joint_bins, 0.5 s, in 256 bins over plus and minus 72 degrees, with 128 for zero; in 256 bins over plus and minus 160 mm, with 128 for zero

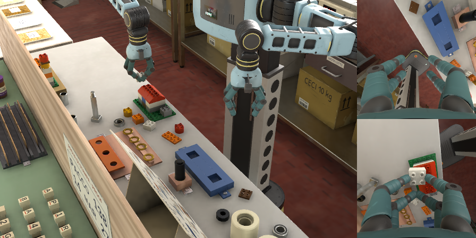R joints 102 45 -109 122 -88 77 105, 383 -135 121, 0 -1 -100, -87 49 -1, 24, tips 18 -18 130, 19 22 131, -19 4 126, -19 -5 127. L joints 91 81 -83 123 -86 97 -7, 384 321 195, 0 0 -100, 65 -76 0, 44, tips 19 30 131, 19 -30 131, -19 -30 131, -19 30 131. Torso joints 756. Base. Camera 1256 957 899, -57 -59 -57, -71 70 -2

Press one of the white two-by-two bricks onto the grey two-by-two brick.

119 89 133 106 128 126 130 22 128 128 128 128 128 128 128 128 128 128 128 128 128 128 128 128 128 128 128 101 128 128 128 128 128 128 128 128 128 128 128 128 127 128 128 128
